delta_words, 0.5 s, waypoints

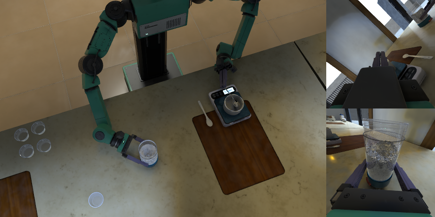R -62 1303 376, 90 24 -37, -38 0 -92, 74. L 272 1234 687, -12 -17 -98, -73 68 -3, 2. Camera 1363, 0 91 42, 100 0 0

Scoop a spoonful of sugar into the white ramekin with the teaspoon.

R right 0 tipaway 0 close 6 L right 7 up 18 near 14 tipaway 4 ccw 11 tipleft 17 close 2
